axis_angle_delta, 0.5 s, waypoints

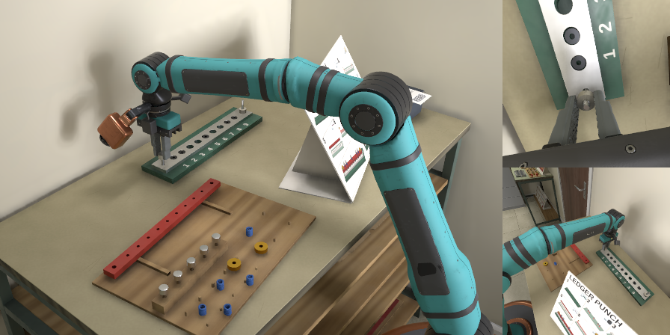R 856 139 65, 0 0 -100, -100 -7 0, 21. Base. Camera -143 1001 878, 53 -65 -55, -78 -63 0

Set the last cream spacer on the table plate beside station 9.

position: 0.0 0.0 -1.3; gripper: 0.0
base: 0.0 0.0 0.0
